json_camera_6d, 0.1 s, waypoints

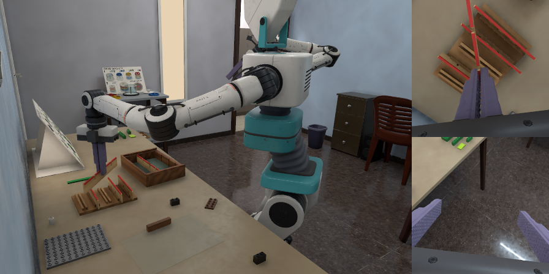R 151 -321 1596, -64 61 46, 47 -16 87, 128. L -370 121 1062, -1 95 31, 99 6 -14, 3. Base. Camera 553, 1 -95 -30
{"right": {"position": [0.151, -0.321, 1.596], "rotation": [-0.604, -0.774, 0.191, 0.474, -0.156, 0.867], "gripper": 0.128}, "left": {"position": [-0.370, 0.121, 1.062], "rotation": [0.154, -0.300, 0.941, 0.988, 0.059, -0.143], "gripper": 0.003}, "base": [0.000, 0.000, 0.000]}

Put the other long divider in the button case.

{"right": {"position": [0.151, -0.322, 1.596], "rotation": [-0.604, -0.774, 0.191, 0.474, -0.156, 0.867], "gripper": 0.128}, "left": {"position": [-0.370, 0.121, 1.063], "rotation": [0.586, -0.241, 0.774, 0.810, 0.188, -0.555], "gripper": 0.000}, "base": [0.001, 0.000, -0.001]}
